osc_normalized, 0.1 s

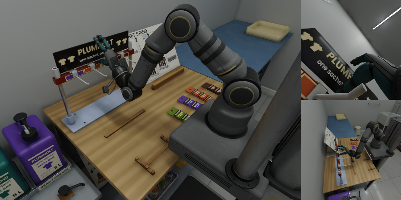R 573 160 306, 100 -4 1, -1 0 100, 81, tips 13 -10 103, 18 86 105, 3 89 106. Base. Camera -43 551 628, 50 -59 -63, -74 -67 4

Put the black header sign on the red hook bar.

[-0.049, -0.054, 0.036, 0.034, 0.037, -0.042, -0.99, 0.000, 0.000, 0.000, 0.000, 0.000, 0.000, 0.000, 0.000, 0.000, 0.000, 0.000, 0.000]
